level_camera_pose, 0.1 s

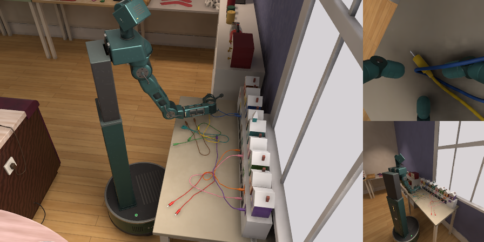R 206 1289 1567, 1 81 58, -3 58 -81, 52, tips 0 -34 139, 29 17 139, -30 17 139. Base. Camera 1309, 1 67 74, 100 -2 0
R551822642501581558497558419052t500500500i500500500m500500500 B500500500

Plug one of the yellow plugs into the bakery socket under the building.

R551820641501581558497558419052i501501500
